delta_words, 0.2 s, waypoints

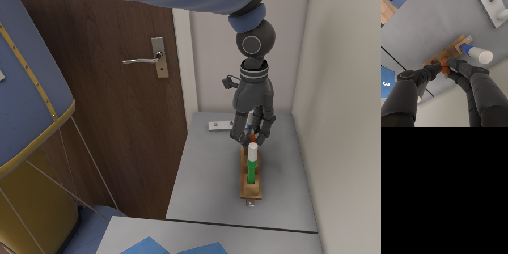R 114 467 547, 1 100 0, 75 0 66, 9, tips 0 -17 176, 15 13 177, -15 16 178. Camera 590, -6 60 80, 100 9 0

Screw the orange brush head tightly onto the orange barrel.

R left 1 down 1 cw 6 close 9t500519491i500486494m500484494
